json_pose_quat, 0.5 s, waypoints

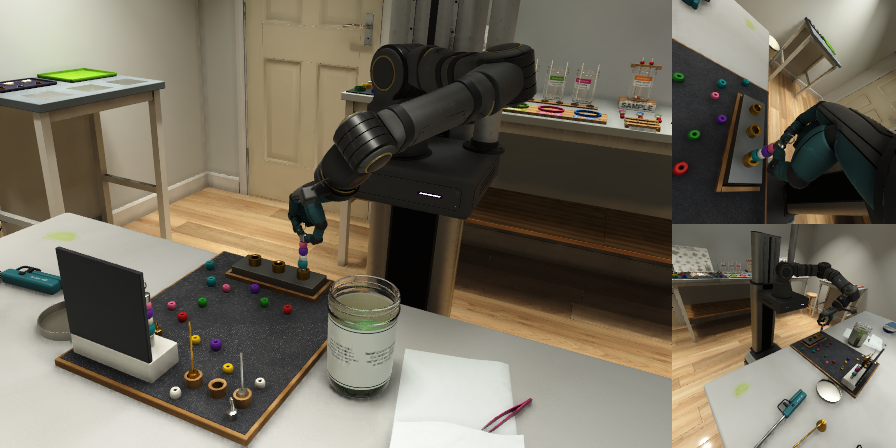R 439 -9 836, -3 -4 -100, -50 -87 5, 2, tips 14 27 90, 15 47 92, 6 37 57. Base. Camera 1128 350 1201, -84 -37 -40, -42 90 4
{"arm": {"position": [0.439, -0.009, 0.836], "rotation": [0.025, 0.966, -0.258, -0.007], "gripper": 0.002, "thumb": [0.014, 0.027, 0.090], "index": [0.015, 0.047, 0.092], "middle": [0.006, 0.037, 0.057]}, "base": [0.000, 0.000, 0.000]}

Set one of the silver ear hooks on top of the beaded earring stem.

{"arm": {"gripper": 0.006, "thumb": [0.014, 0.024, 0.090], "index": [0.015, 0.051, 0.092]}}
